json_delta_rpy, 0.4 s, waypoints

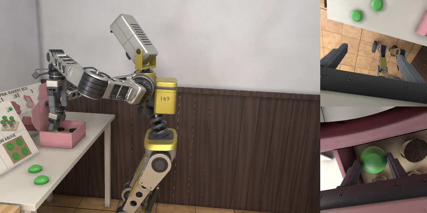R 548 -18 73, 26 0 -97, -3 -100 -1, 57. L 380 290 301, 0 0 -100, 0 -100 0, 110. Base. Camera -85 1388 602, 3 -97 -24, -100 -4 4

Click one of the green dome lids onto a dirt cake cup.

{"right": {"position": {"x": 1.6, "y": 0.2, "z": -16.7}, "rotation": {"roll": 0.2, "pitch": 3.4, "yaw": 0.0}, "grip": 0.40}, "left": {"position": {"x": -0.2, "y": 0.1, "z": 0.3}}}
